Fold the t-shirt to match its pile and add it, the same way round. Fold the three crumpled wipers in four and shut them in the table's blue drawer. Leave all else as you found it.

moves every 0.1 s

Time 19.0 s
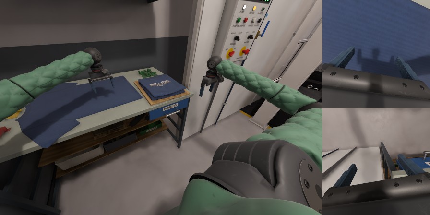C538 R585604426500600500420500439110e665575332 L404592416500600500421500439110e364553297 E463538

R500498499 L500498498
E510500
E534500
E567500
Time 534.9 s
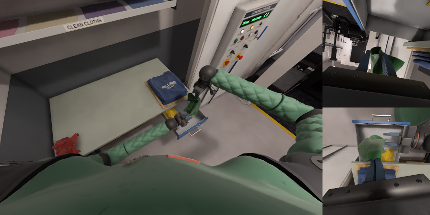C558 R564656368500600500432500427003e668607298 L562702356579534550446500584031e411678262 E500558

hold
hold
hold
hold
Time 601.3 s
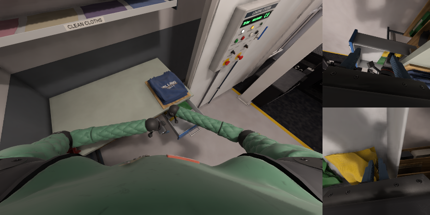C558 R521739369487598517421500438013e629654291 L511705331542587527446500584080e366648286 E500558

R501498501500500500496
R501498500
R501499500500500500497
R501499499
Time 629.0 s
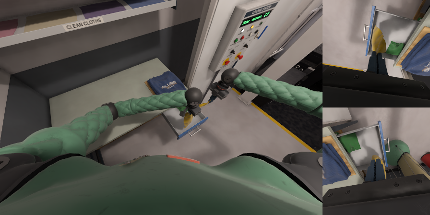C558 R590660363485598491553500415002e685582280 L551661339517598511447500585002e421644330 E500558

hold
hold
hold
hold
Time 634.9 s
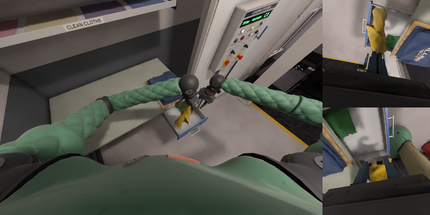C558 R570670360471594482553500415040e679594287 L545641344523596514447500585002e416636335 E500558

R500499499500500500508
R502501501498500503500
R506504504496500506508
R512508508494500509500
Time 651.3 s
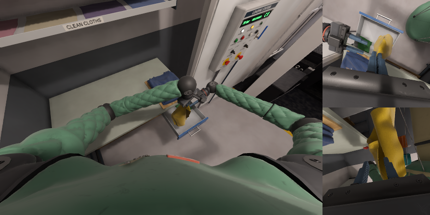C558 R551670364418535455548500412039e667615290 L544646346523596514428526435002e417644328 E500558

R485490496497495505495
R492494498498497503500
R497498498499499501495
R499499499500500500500
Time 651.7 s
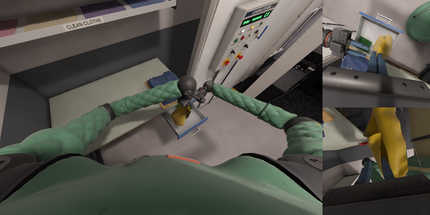C558 R546667362419528449553500415028e664618292 L544646346523596514428526435002e417644328 E500558

R499499498500500500494
R499498499
hold
hold
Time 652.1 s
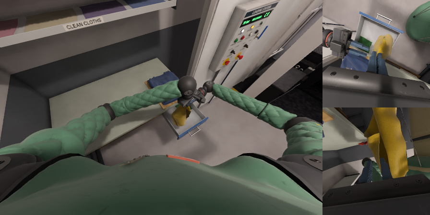C558 R546667362419527449553500415022e664618292 L544646346523596514428526435002e417644328 E500558

hold
hold
hold
hold
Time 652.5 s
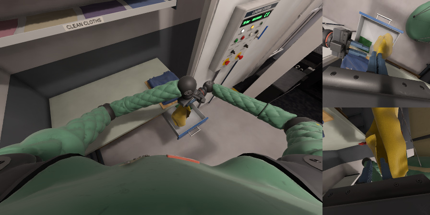C558 R546667362419527449553500415022e664618292 L544646346523596514428526435002e417644328 E500558

hold
hold
hold
R496499498
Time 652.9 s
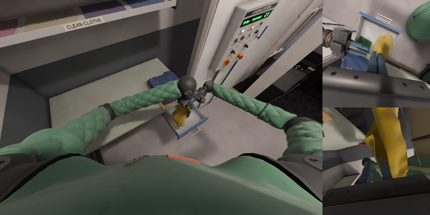C558 R546667362419527449553500415022e664618292 L544646346523596514428526435002e417644328 E500558

R493500496
R490502493
R487503491
R485504490
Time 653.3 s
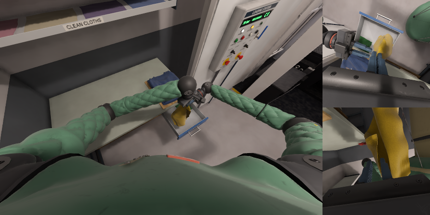C558 R543668361419527449553500415022e663619292 L544646346523596514428526435002e417644328 E500558

R484504490e493506505
R484503490
R486502491
R489502493
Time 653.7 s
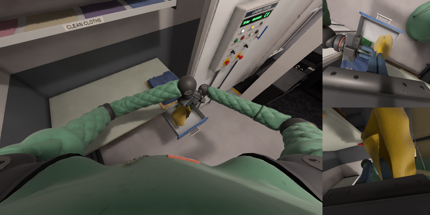C558 R536670357419527449553500415022e661621292 L544646346523596514428526435002e417644328 E500558

R492501495
hold
hold
R499499499
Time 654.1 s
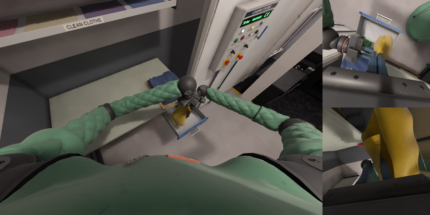C558 R535671356419527449553500415022e661622292 L544646346523596514428526435002e417644328 E500558

R499499499500500500494
hold
hold
hold
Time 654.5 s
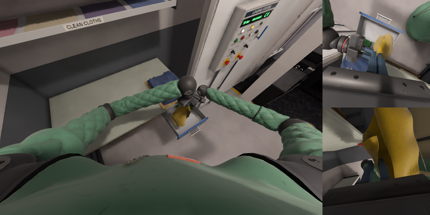C558 R535671356419527449553500415016e661622292 L544646346523596514428526435002e417644328 E500558

R499499499501500500497
hold
hold
hold
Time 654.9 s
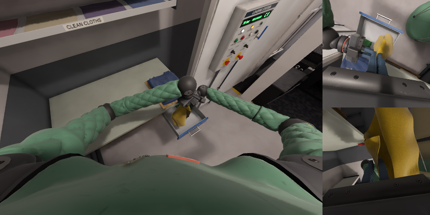C558 R535671356418528449553501415013e661622292 L544646346523596514428526435002e417644328 E500558

R499498498500500500496
hold
R499499499500500499497
hold
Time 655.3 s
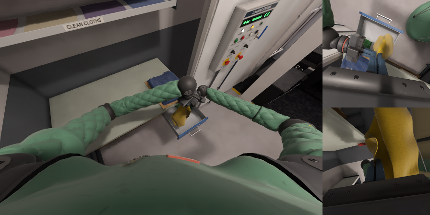C558 R535671356419528449553500415002e661622292 L544646346523596514428526435002e417644328 E500558

R499498499500500500497
hold
hold
R499499499500500500504
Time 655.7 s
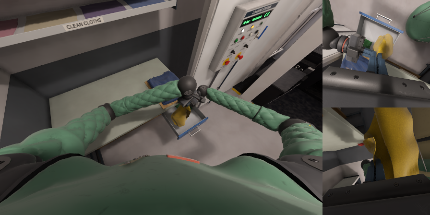C558 R535671356419528449553500415002e661622292 L544646346523596514428526435002e417644328 E500558

hold
hold
hold
hold
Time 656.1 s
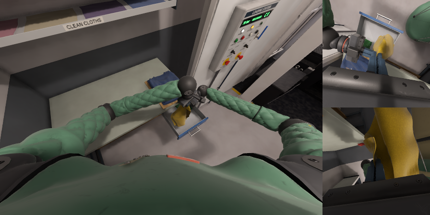C558 R535671356418527449553500415002e661622292 L544646346523596514428526435002e417644328 E500558

hold
hold
hold
hold
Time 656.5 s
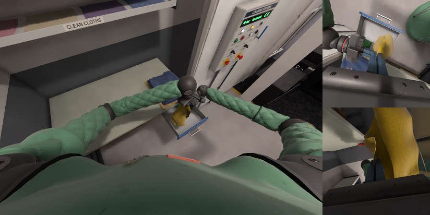C558 R535671356418527449553500415002e661622292 L544646346523596514428526435002e417644328 E500558

hold
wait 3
R500499500501500498500 L499499498500503501500
R503499500502500496500 L499499498501507502500
R506499501503500495500 L500500498501510502500
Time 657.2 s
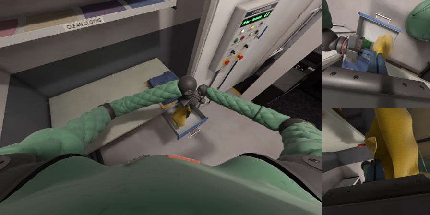C558 R535671356419530449553500415002e661621293 L544646346522597513425525439002e417643329 E500558

R509500502504500494500 L500501498502512502500
R512501504505500493500 L500502498502513503500e498488511
R513501505505500493500 L500502497502514503500
R514500505504500492500 L501502497503515503500
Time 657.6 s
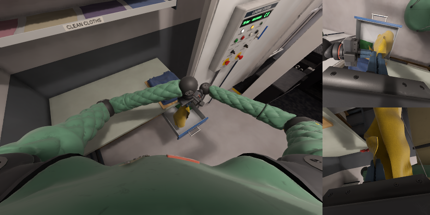C558 R540672358422540452553501415002e664617293 L545647345520597512414523455002e416639333 E500558

R515500504504500492500 L501503496503516503500
R516499504505500492500e506487504 L502503496504517503500
R515499503505500492500e506487504 L502504496504517502500
R515498502505500492500e506488503 L502504496504518502500
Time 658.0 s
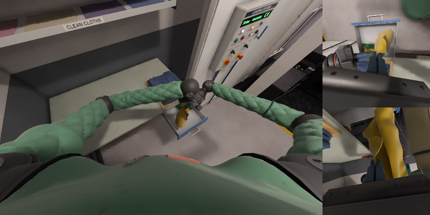C558 R547672360428552455553500415002e668611293 L546650344519597513405522477002e416635336 E500558

R515498501505500492500e506489501 L501504497504518502500
R515497500506500491500 L501504496504517502500
R516496499506500491500 L502503496504517502500
R518495499506500491500 L502503496504516502500
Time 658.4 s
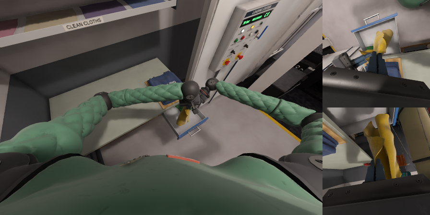C558 R554672360434564459553500415002e672605291 L547652343519597513402519503002e415630340 E500558

R519494498506499490500 L502503497504516501500
R518494498505500490500 L501504497503516501500e499488508
R517494498505500491500 L501504497503517502500e500486510
R517494498506500491500 L502504497503518502500
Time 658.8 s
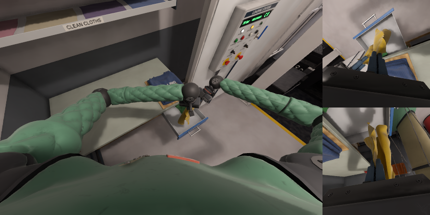C558 R562670360444575465553500415002e676599289 L548654342520597514405516527002e414626343 E500558

R515493497506499491500 L503504497504518502500
R514492496506500490500 L503505496504518503500
R513492496505500491500 L502505497504518502500
R514490496505500491500 L503505497504518502500
